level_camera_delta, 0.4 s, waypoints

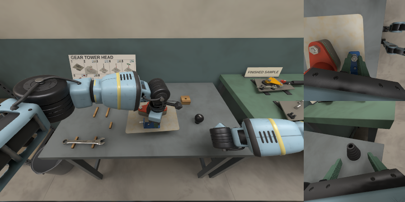R 395 523 276, 68 62 39, 50 -1 -87, 78. L 24 475 311, 1 100 0, -27 1 -96, 18. Base. Head 0 46. Camera 1336, 0 72 70, 100 0 0

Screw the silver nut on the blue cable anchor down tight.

R499501500 L500500500501549501510 B501500500
